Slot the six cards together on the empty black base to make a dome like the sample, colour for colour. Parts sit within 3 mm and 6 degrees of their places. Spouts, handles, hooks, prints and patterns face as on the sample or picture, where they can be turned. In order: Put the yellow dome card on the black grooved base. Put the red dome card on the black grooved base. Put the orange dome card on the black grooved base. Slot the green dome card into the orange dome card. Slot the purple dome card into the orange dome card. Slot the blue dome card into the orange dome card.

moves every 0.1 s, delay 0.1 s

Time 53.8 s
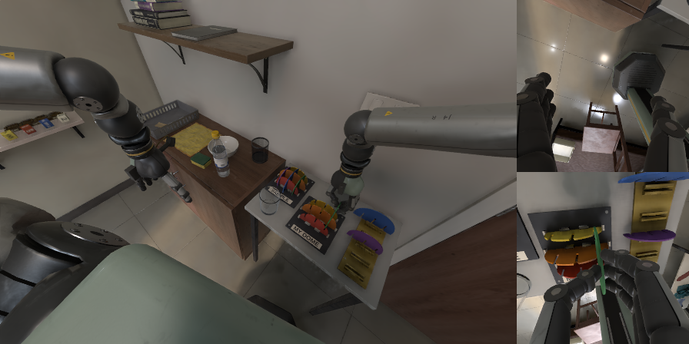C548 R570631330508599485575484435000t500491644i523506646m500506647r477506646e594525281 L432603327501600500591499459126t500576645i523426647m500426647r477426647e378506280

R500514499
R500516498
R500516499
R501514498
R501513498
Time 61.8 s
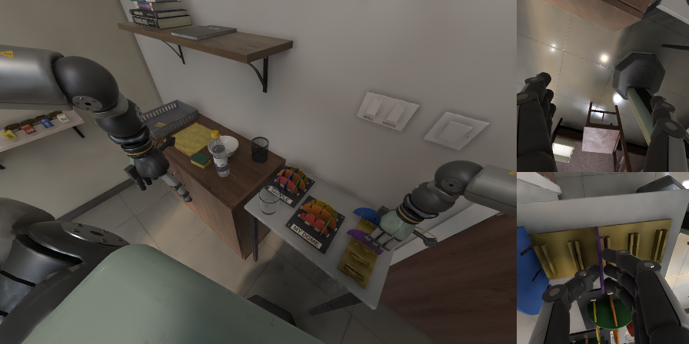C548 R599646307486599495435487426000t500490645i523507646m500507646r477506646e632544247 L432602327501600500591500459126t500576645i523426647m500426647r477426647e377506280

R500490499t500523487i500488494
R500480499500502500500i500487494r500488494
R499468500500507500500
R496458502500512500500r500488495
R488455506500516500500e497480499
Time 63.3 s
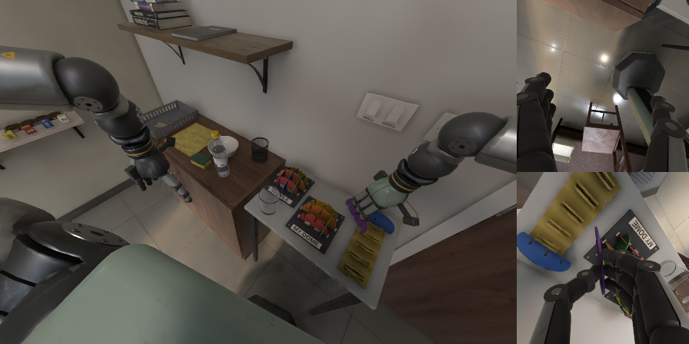C548 R579620320486599506401486492000t500491644i523507646m500506646r477506646e626533255 L432603327501600500591500459126t500576645i523426647m500426647r477426647e377506281

R474501514500519500500e484499522
R475501515500518500500
R474501516501519500500
R474501515501519500500
R474501515500519501500
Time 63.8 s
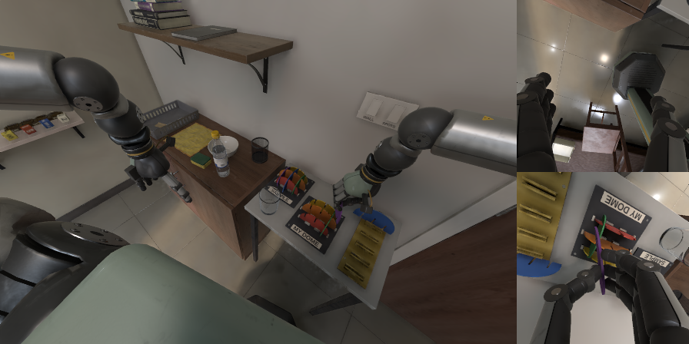C548 R566621329489599511405487527000t500491644i523507646m500506646r477506646e617534266 L432603327501600500591500459126t500576645i523426647m500426647r477426647e378506281

R475501515500519501500e476496522
R476502514500518500500e475491520
R480502512501517500500e479497517
R485504508501515500500
R491509504500511500500
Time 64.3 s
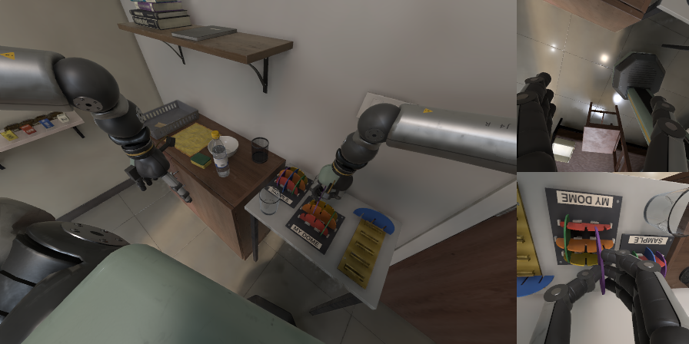C548 R553623337493599514419486557000t500491644i523507646m500506646r477506646e607533276 L432603327501600500591499459126t500576645i523426647m500426647r477426647e378506281

R495513502500507500500
R498509500501504500500m500486494r500489495
hold
hold
hold
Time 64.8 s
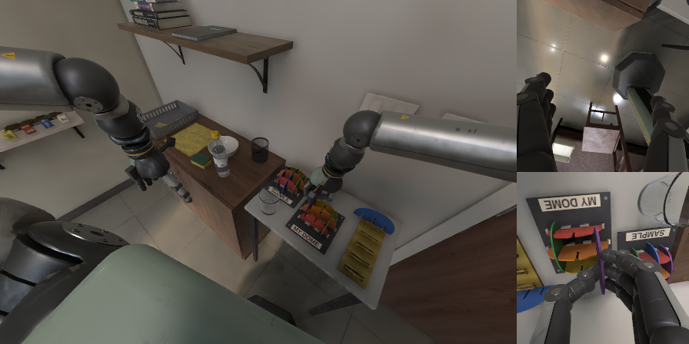C548 R551627338495599515425486565000t500491644i523507646m500506646r477506646e605536278 L432603327501600500591499459126t500576645i523426647m500426647r477426647e378506280

R501503499500498502500
R501507499500497503500
R501509498
R501509498
R500512498
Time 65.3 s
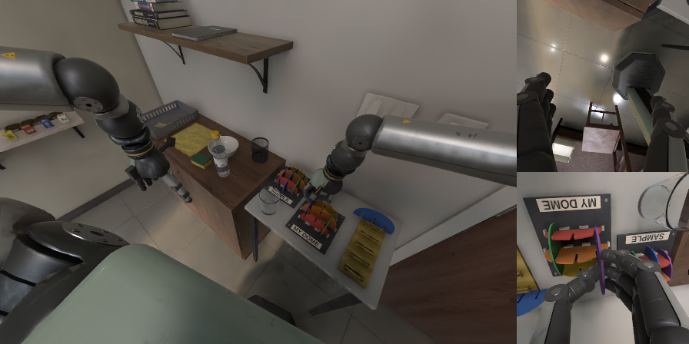C548 R551630338492599515424484563000t500491644i523507646m500506646r477506646e606539277 L432603327501600500591500459126t500576645i523426647m500426647r477426647e378506281

R500514498
R501515499
R501516499
R501515498
R501513498
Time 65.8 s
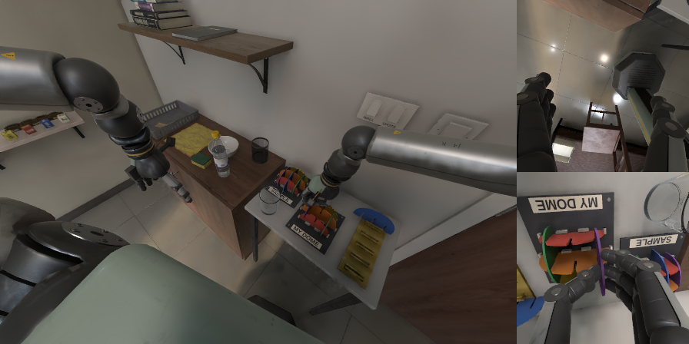C548 R551638338492599515424484563000t500491644i523507646m500506646r477506646e606544279 L432603327501600500591499459126t500576645i523426647m500426647r477426647e378506281

R501513499
R500513498e496504503
R500513498e496504503
R500512499m500485493e497506503
R501510499e498507502
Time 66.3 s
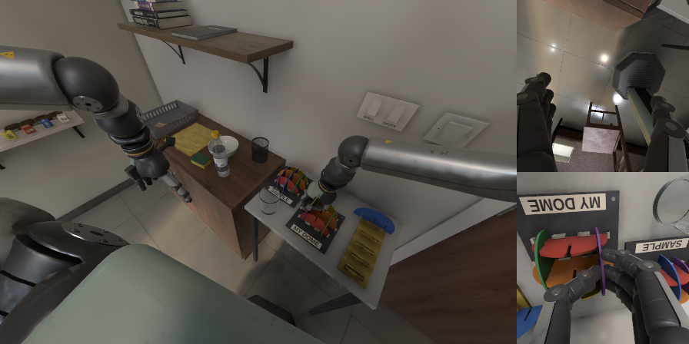C548 R551644338492599515424484563000t500491644i523507646m500506646r477506646e605546280 L432603327501600500591499459126t500576645i523426647m500426647r477426647e378506281

R501508499e499507501
R501505498
hold
hold
hold
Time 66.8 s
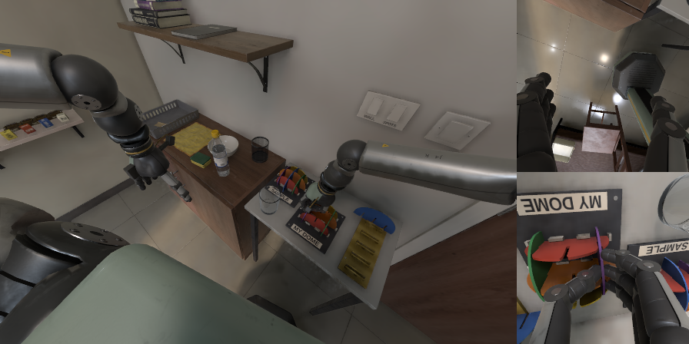C548 R551646338492599515424484563000t500491644i523507646m500506646r477506646e605547280 L432602327501600500591499459126t500576645i523426647m500426647r477426647e378506280

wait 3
R500500498t500517492i500491496m500489495r500492497
Rt500506498i500497499m500496499r500497499
Rt500499500i500501500m500501500r500501500
hold
Ri500501500
Rt500499500m500501500r500501500
Rt500497500i500503500m500503500r500503500
Rt500495499i500505499m500505499r500505499
Ri500504499m500504499r500505499
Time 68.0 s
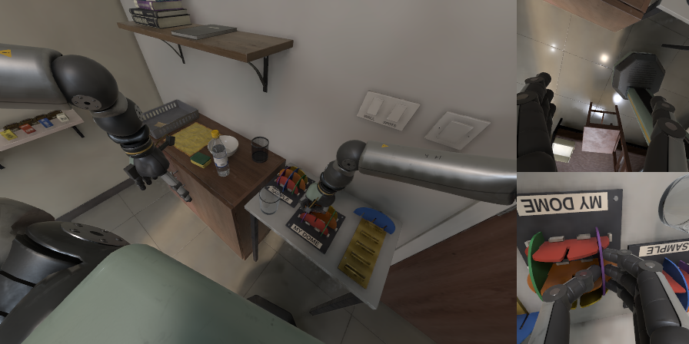C548 R551646338492599515424485563003t500488645i523510646m500509647r477509647e605547280 L432602327501600500591499459126t500576645i523426647m500426647r477426647e378506280

Rt500498500i500502500m500502500r500505500
R500497499t500501500
R500490499t500501500
R501482499r500500501
R503472498t500499500i500501500m500502500
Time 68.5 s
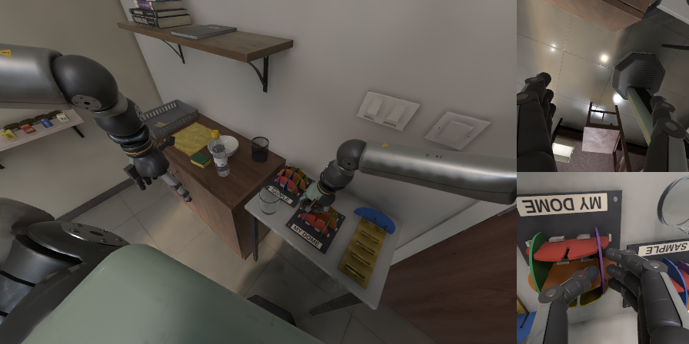C548 R551644338492599515424484563008t500486644i523513646m500512647r477514646e605545279 L432602327501600500591499459126t500576645i523426647m500426647r477426647e378506280

R506466498500499500500t500499501
R511471497500495500500
R516482496500491499500t500499501
R518491496501487499500e509489491
R520496496501483500500r500501500
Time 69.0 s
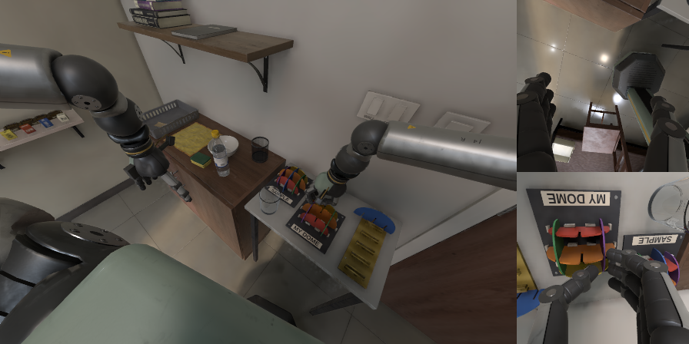C548 R556631337491599514418485555011t500485645i523514646m500514647r477513647e610537274 L432602327501600500591499459126t500576645i523426647m500426647r477426647e378506280

R524499495501482500500
R526500494501482499500
R527499494501482499500
R527499495500482499500
R527500495500482499500
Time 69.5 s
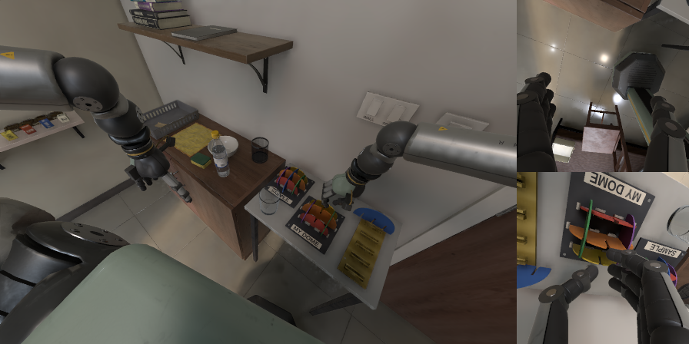C548 R569631335488598512404485524012t500485645i523514646m500514647r477514647e617536267 L432603327501600500591499459126t500576645i523426647m500426647r477426647e377506281

R526500495501482500500
R526500494501483500500
R527499494501482499500e506494491
R527499495501482499500e505494492
R527499495501482499500e504495493
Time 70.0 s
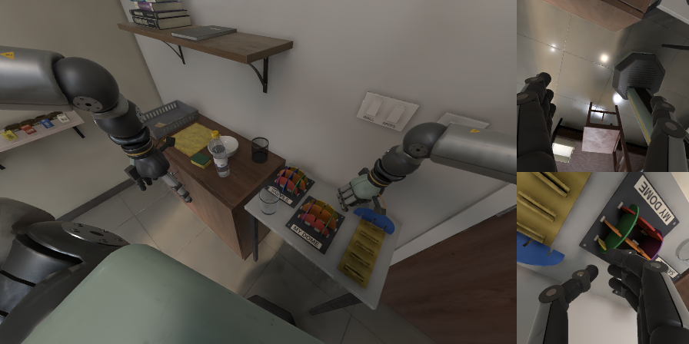C548 R583631333485598509401486491012t500485645i523514646m500514647r477514647e621534261 L432603327501600500591500459126t500576645i523426647m500426647r477426647e377506281

R526500494501483499500e503495494
R526499494501482499500
R526499494500482499500
R526499495500483500500
R526500495501482500500e503502497
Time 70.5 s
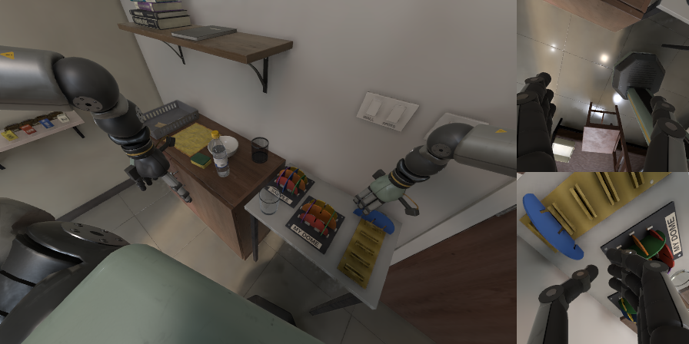C548 R597631330484599505410488459012t500485645i523514646m500514647r477514647e623531258 L432603327501600500591500459126t500576645i523426647m500426647r477426647e377506281

R527500494501482499500e504505497
R526500494501483499500e502504499
R525500495501482499500e501504500
R520501496501484499500e500505502
R515504496500487499500e499505503
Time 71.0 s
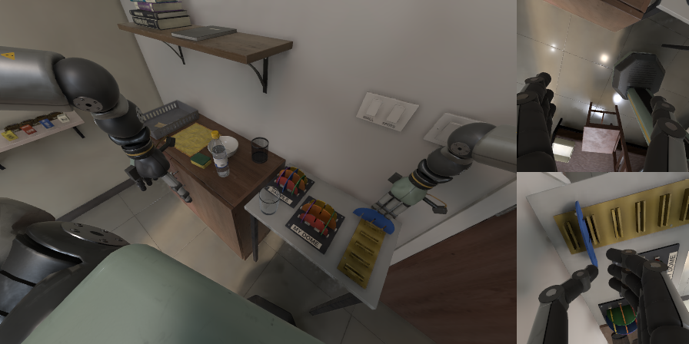C548 R611632328484599502428490431012t500485645i523514646m500514647r477514647e625533256 L432603327501600500591500459126t500576645i523426647m500426647r477426647e377506281

R510509497500493500500
R506512498500498500500
R503508498
hold
hold
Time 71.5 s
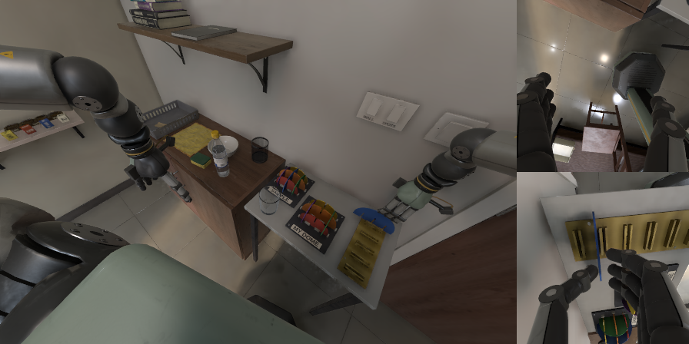C548 R615636327484599500435490425012t500485645i523514646m500514647r477514647e625536257 L432603327501600500591500459126t500576645i523426647m500426647r477426647e377506280

hold
hold
hold
R500506500
R500512500
R500514499
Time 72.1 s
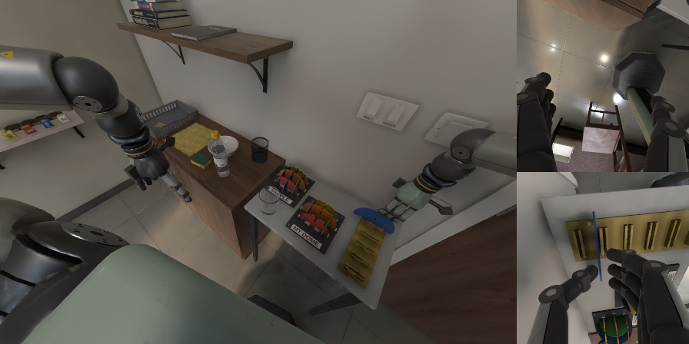C548 R615637327484599500435490425012t500485645i523514646m500514647r477514647e625537258 L432603327501600500591500459126t500576645i523426647m500426647r477426647e377506280

R500513499t500502500i500499501m500498500r500497500e501514503
R500509499t500501500i500501501m500499500r500499500e502513501
R500504498t500505498i500498500m500497499r500497499
R500501499t500501500m500499500r500498500
Rt500503499r500498499
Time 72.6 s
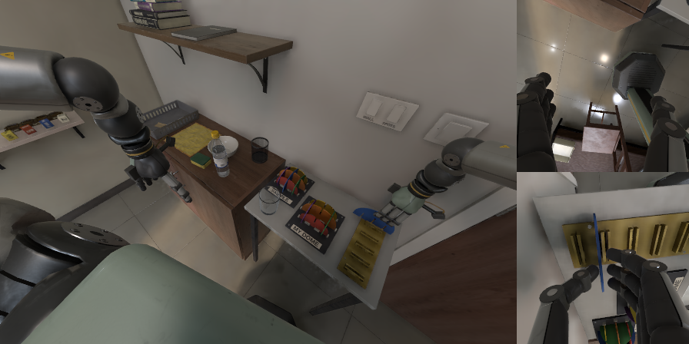C548 R615643327485599500435490425008t500487644i523513647m500513646r477512647e625542258 L432603327501600500591500459126t500576645i523426647m500426647r477426647e377506280

Rt500507497i500495498m500496499r500495498
Rt500502501i500497500m500498500r500497500
Rt500503501i500496500m500496500r500496500
Rt500496502i500500501m500497501r500500501
Ri500502500m500496500r500502500
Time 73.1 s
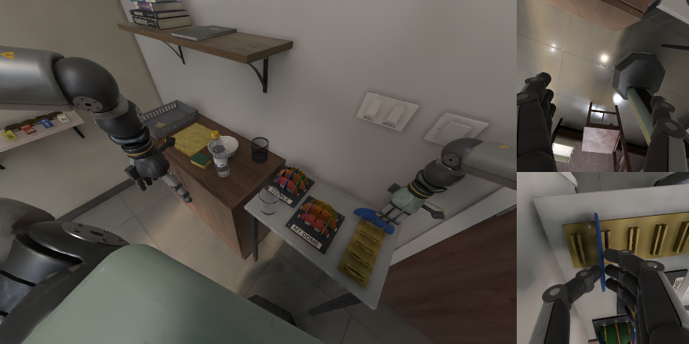C548 R615643327485599500435490425002t500490645i523509646m500510646r477509646e625542258 L432603327501600500591500459126t500576645i523426647m500426647r477426647e377506280

Rm500495500
Rt500508497i500496499m500497499r500496499
Rt500518492i500490497m500493497r500490497
Rt500526486i500486495m500489494r500486495
Rt500523487m500487493r500488495
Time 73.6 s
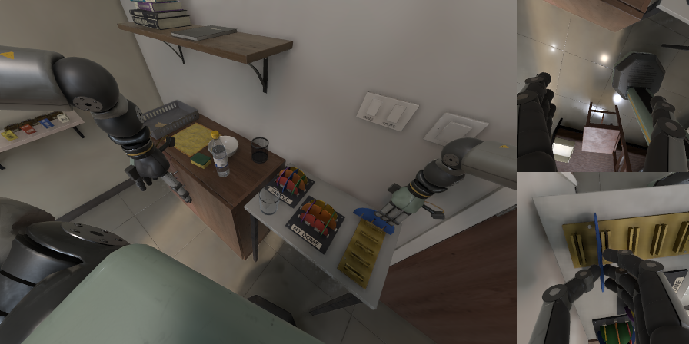C548 R615643327485599500435490425000t500491644i523507646m500507647r477507646e625542258 L432603327501600500591500459126t500576645i523426647m500426647r477426647e377506280

R500494498i500488495m500486493
R500486498
R499473499500503500500
R498461499500509500500i500489495
R492455500500514500500
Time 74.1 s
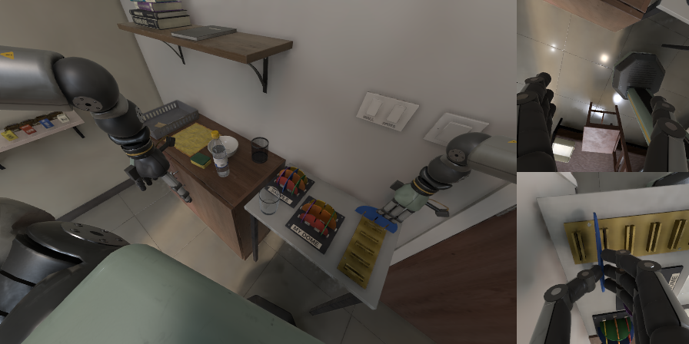C548 R615634327485599501432490427000t500492644i523507646m500506646r477506646e626536255 L432603327501600500591500459126t500576645i523426647m500426647r477426647e377506280

R482456500500517501500
R477463501500518501500
R479478501500518500500
R482489500500519500500
R483493500500519501500
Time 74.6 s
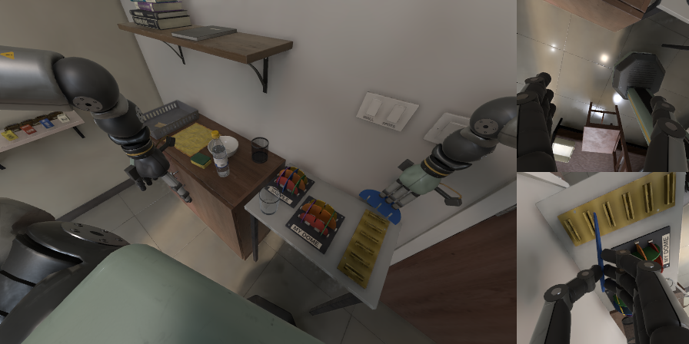C548 R605617328485599506412490453000t500492644i523507646m500506646r477506646e627531252 L432603327501600500591500459126t500576645i523426647m500426647r477426647e378506281

R483495500500519501500e499499501
R481496500500518501500e497493502
R476497500500518501500e495492504
R473498500500519501500e495497506
R471499501500519501500
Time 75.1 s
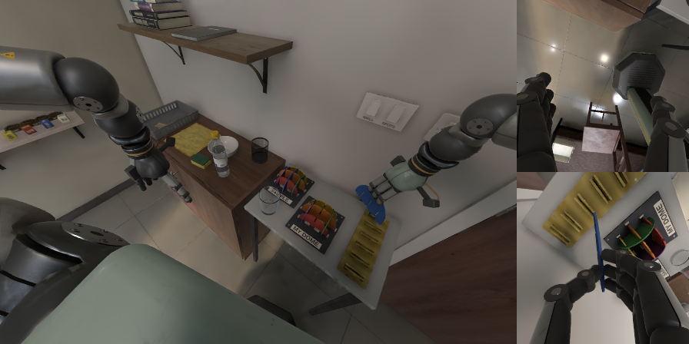C548 R594615329487599511402488487000t500492644i523507646m500506646r477506646e626529252 L432603327501600500591500459126t500576645i523426647m500426647r477426647e377506281

R471500501500518501500t500521488r500488494
R471500501500519501500
R470500501500519501500
R469500500500519501500
R470499501500519501500
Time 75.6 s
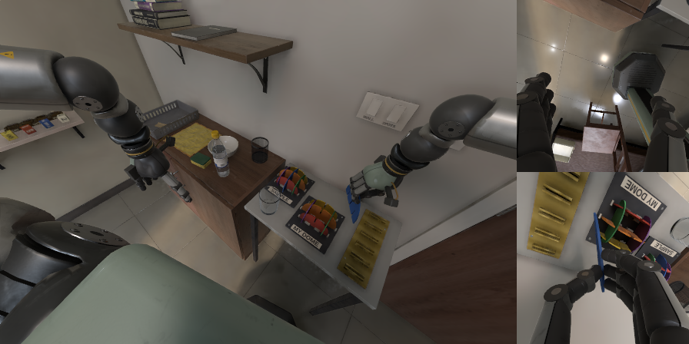C548 R578615330490598515403487522000t500492644i523507646m500506646r477506646e622531259 L432603327501600500591500459126t500576645i523426647m500426647r477426647e377506281

R470499501500519500500e484493517
R470500501500519500500e480487518
R474500500500518501500e483491515
R479502500500517501500
R486506499500513501500
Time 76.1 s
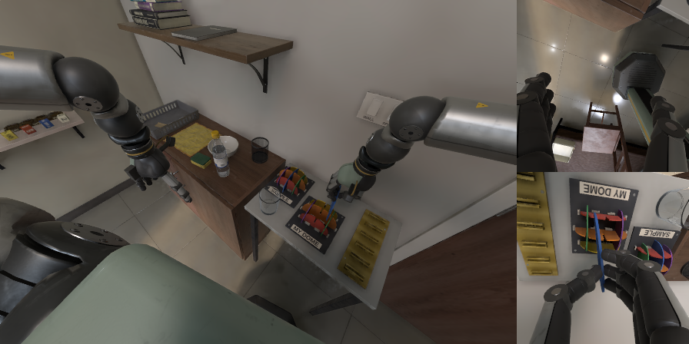C548 R563615331495598517417487554000t500492644i523507646m500506646r477506646e614528267 L432603327501600500591499459126t500576645i523426647m500426647r477426647e378506281

R491512499500509501500
R495511499501505500500
hold
R500500498500500500500t500521489i500488494
hold
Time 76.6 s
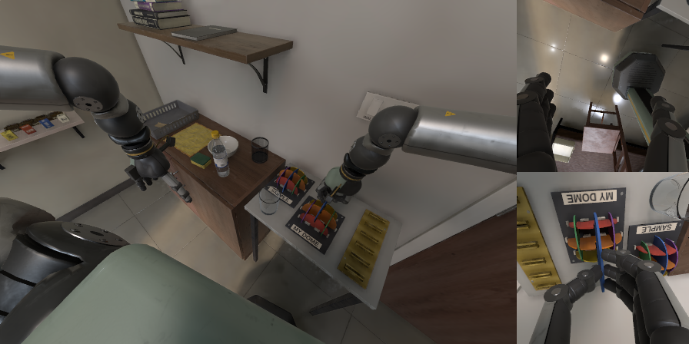C548 R559620331497598518424486564000t500492644i523507646m500506646r477506646e612530270 L432603327501600500591499459126t500576645i523426647m500426647r477426647e378506280

hold
R501504500
R500509500501499499500
R500511499
R501510499
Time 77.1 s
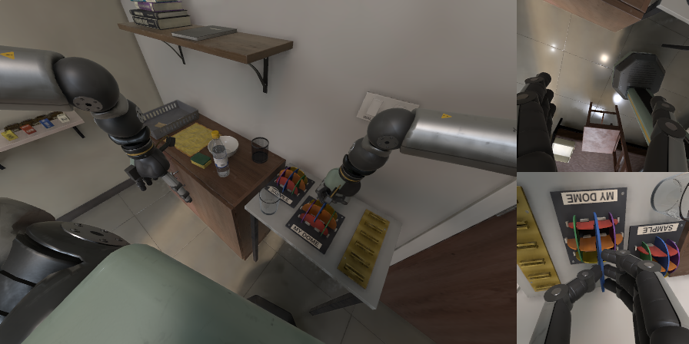C548 R559622332497598518423487563000t500491644i523507646m500506646r477506646e612532271 L432603327501600500591500459126t500576645i523426647m500426647r477426647e378506281

R501512499
R500514498
R500516498
R501517499
R501516499
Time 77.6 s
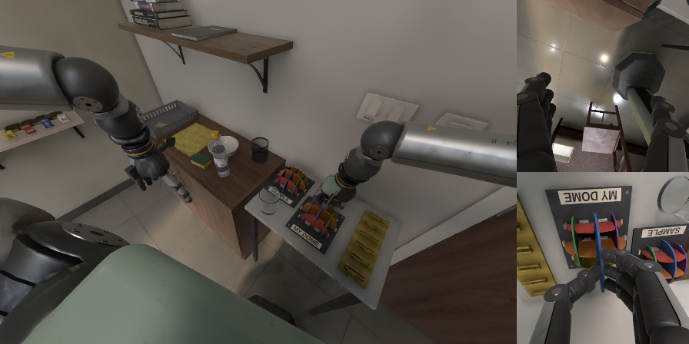C548 R559630332498598518423487563000t500491644i523507646m500506646r477506645e612537272 L432603327501600500591500459126t500576645i523426647m500426647r477426647e378506281

R501513498
R501512498e498505503
R501512499
R501513499
R500514498
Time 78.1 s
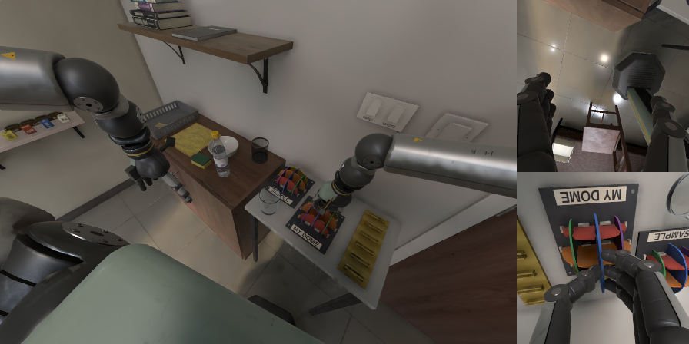C548 R559637332498598518423487563000t500491644i523507646m500506646r477506645e612540274 L432603327501600500591499459126t500576645i523426647m500426647r477426647e378507281

R500512498
R501511499
R501510499
R501509498
R500505498
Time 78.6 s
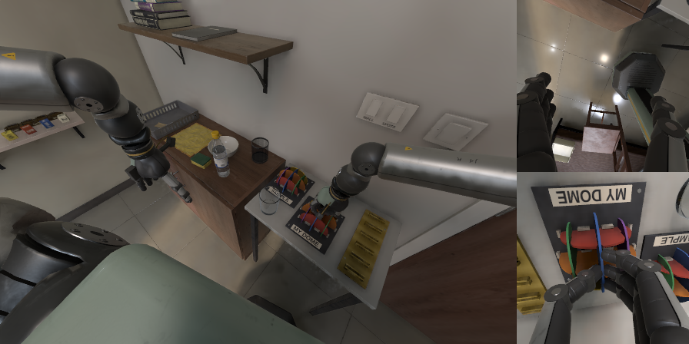C548 R559643332498598518423487563000t500491644i523507646m500506646r477506645e611544274 L432603327501600500591499459126t500576645i523426647m500426647r477426647e378506281

hold
hold
Rt500520489i500488494r500488494
hold
hold
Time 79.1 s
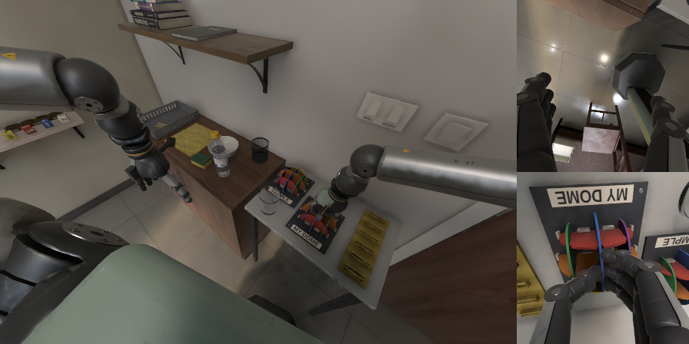C548 R559644332498598518424487563000t500491644i523507645m500506646r477506645e611544274 L432603327501600500591499459126t500576645i523426647m500426647r477426647e378506281

hold
hold
hold
hold
hold
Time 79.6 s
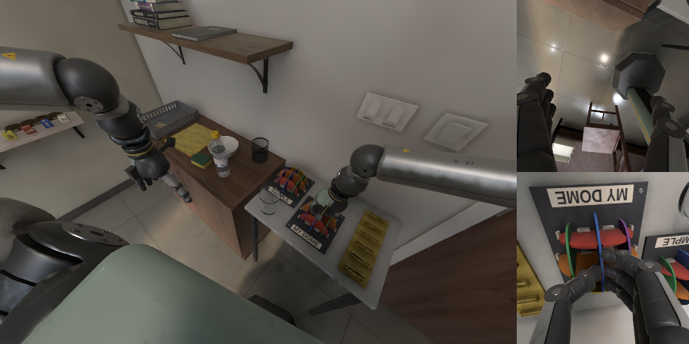C548 R559644332498598518424487563000t500491644i523507645m500506646r477506645e611544274 L432603327501600500591499459126t500576645i523426647m500426647r477426647e378506281

hold
hold
hold
hold
R500500499t500515493i500491496m500490495r500490496
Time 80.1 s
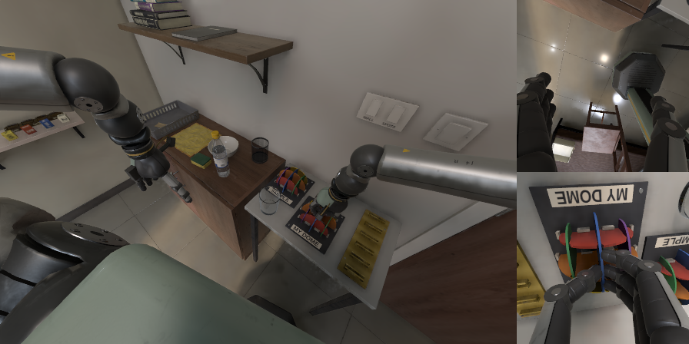C548 R559644332498598518424487563000t500491644i523507645m500506646r477506645e611544274 L432603327501600500591499459126t500576645i523426647m500426647r477426647e378506281

Rt500505498i500497499m500496499r500497499
Rt500499500i500501500m500501500r500501500
R501500498
Rt500499500i500501500m500501500r500501500
Rm500501500
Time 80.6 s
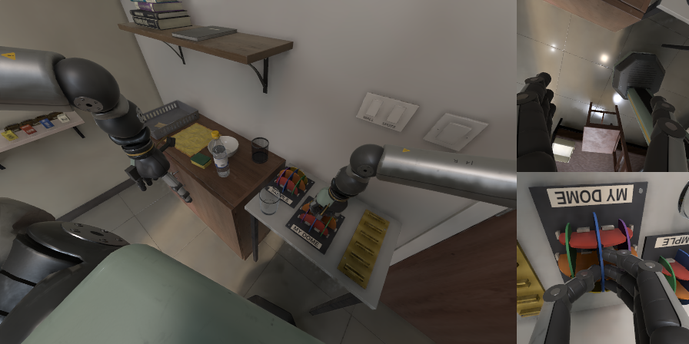C548 R559644332498598518424487563001t500490645i523508646m500508647r477508646e611544274 L432603327501600500591499459126t500576645i523426647m500426647r477426647e378506281

Rt500497500i500503500m500503500r500503500
R500499499t500496499i500504499m500504499r500504499
hold
Rt500498500i500502500m500503500r500503500
R500498499t500498501i500502501r500502501
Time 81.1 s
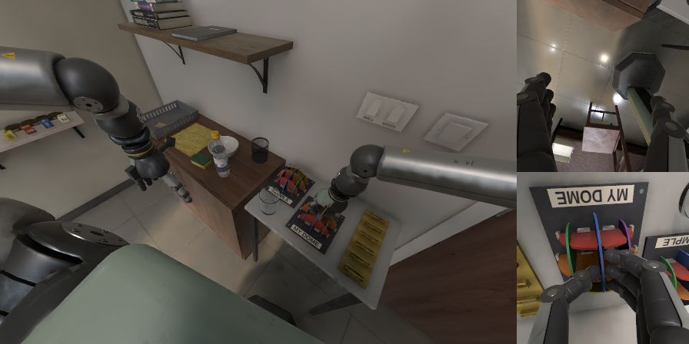C548 R559644332498598518423487563008t500486644i523512645m500512646r477511645e611544274 L432603327501600500591499459126t500576645i523426647m500426647r477426647e378506281

R501491499m500502501r500502501
R501481499t500497501i500503501m500504501r500504501
R500471497t500494500i500507500m500507500r500507500
R499463495t500490500i500510501m500510500r500510501e499476495
R496460489t500490500i500510500m500509500r500510500
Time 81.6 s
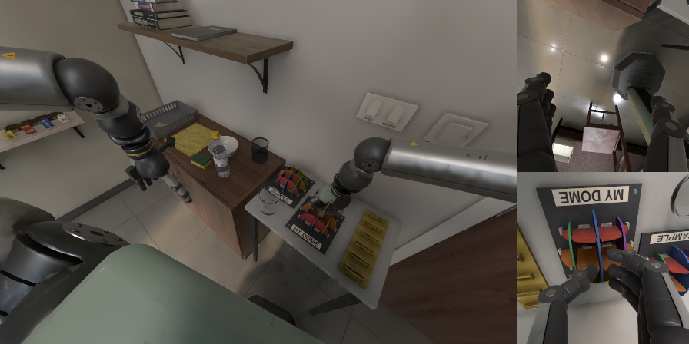C548 R559634331498598518423486563017t500482645i523517646m500517647r477517646e612537272 L432603327501600500591499459126t500576645i523426647m500426647r477426647e378507280

R493461482m500507500
R491465476
R489469474e498470489
R491478478e496472491
R494485484
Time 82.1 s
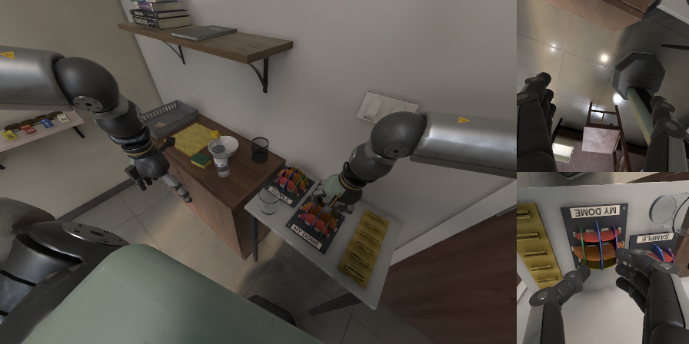C548 R554615321498598519423486563034t500474645i523525646m500525647r477525646e612522266 L432603327501600500591500459126t500576645i523426647m500426647r477426647e378506281

R498494492
hold
hold
hold
hold
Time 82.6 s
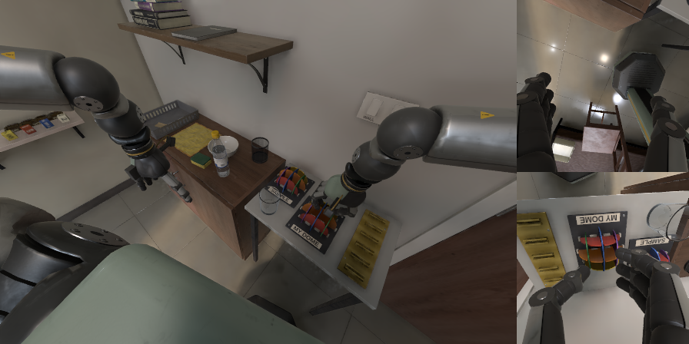C548 R553613318498598518424487563034t500473645i523525646m500525647r477525646e612522265 L432603327501600500591499459126t500576645i523426647m500426647r477426647e378506281

hold
hold
hold
hold
hold
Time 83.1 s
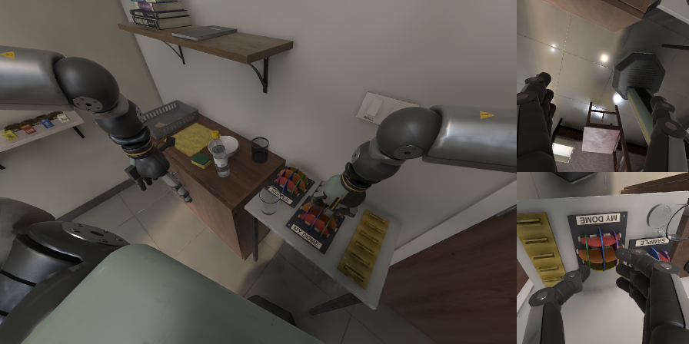C548 R553613318498598518423487563034t500473645i523525646m500525647r477525646e613522266 L432603327501600500591499459126t500576645i523426647m500426647r477426647e378506281

hold
hold
hold
hold
hold
